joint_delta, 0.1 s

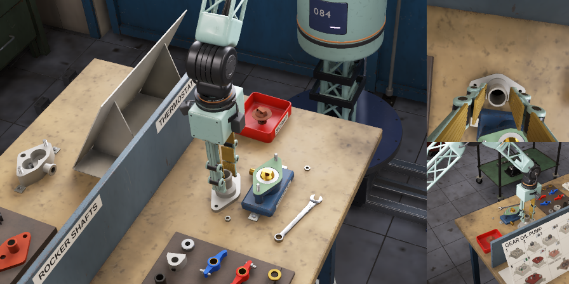R joints -1 53 86 0 41 -89, 915 17 65, 0 0 -100, -100 0 0, 47. Torso joints 165. Camera 1946 618 1296, -63 -38 -68, -44 89 -9

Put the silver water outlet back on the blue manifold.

R500500500500500500478
